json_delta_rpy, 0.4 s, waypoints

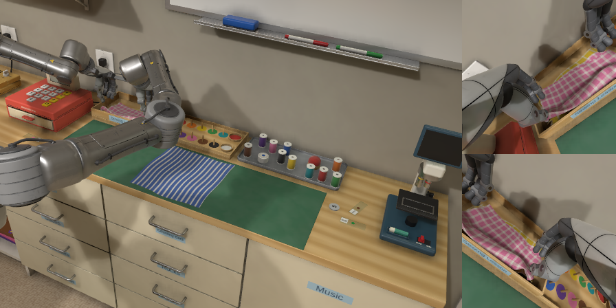R 800 -71 87, 2 0 -100, 100 10 2, 23, tips 15 31 134, 25 70 135, 6 70 135, -11 71 132. L 801 111 87, 2 0 -100, -99 11 -2, 22, tips 15 -31 134, 25 -69 135, 6 -70 135, -11 -70 131. Base. Camera -371 -855 851, 77 29 -56, 40 -92 7

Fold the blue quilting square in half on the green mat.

{"right": {"position": {"x": -116.4, "y": -108.1, "z": 18.0}, "rotation": {"roll": -0.1, "pitch": 1.1, "yaw": -0.1}, "thumb": {"thumb_x": -0.5, "thumb_y": 0.2, "thumb_z": 0.0}, "index": {"index_x": 0.0, "index_y": 1.0, "index_z": 0.0}, "middle": {"middle_x": 0.0, "middle_y": 1.0, "middle_z": 0.0}, "ring": {"ring_x": 0.0, "ring_y": 0.2, "ring_z": 0.0}}, "left": {"position": {"x": -117.0, "y": -95.9, "z": 17.5}, "rotation": {"roll": 0.2, "pitch": 0.9, "yaw": 0.2}, "thumb": {"thumb_x": -0.5, "thumb_y": 1.0, "thumb_z": 0.2}, "index": {"index_x": 0.0, "index_y": -1.0, "index_z": 0.0}, "middle": {"middle_x": 0.1, "middle_y": -0.6, "middle_z": -0.4}, "ring": {"ring_x": 0.0, "ring_y": -0.2, "ring_z": 0.1}}, "base": {"forward": 0.0, "left": 0.1, "turn_left": 0.0}}
